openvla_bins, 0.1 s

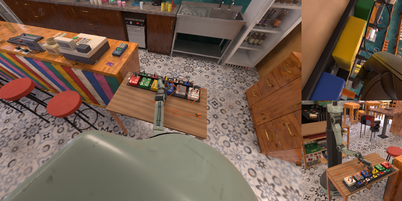R 156 -155 944, 73 -29 62, -61 -68 41, 11, tips 22 35 129, 23 79 130, 8 52 89, -13 49 79. Base. Head 38 57. Camera 772, 0 -55 -84

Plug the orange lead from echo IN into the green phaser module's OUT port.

125 127 122 124 125 130 21 127 124 130 127 131 130 128 128 130 129 128 129 128 128 128 128 128
